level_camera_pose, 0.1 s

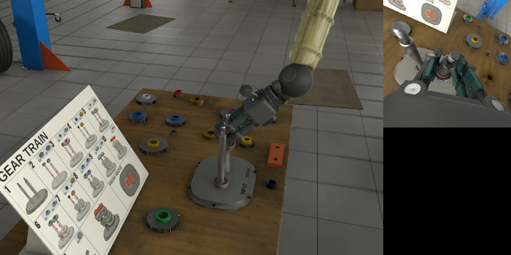R 95 552 978, -73 68 3, 5 1 100, 33. Base. Camera 688, 0 48 88, 100 -1 0
R524638495427568503505501600033 B500500500

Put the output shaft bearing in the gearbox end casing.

R524649495428569503505501600033
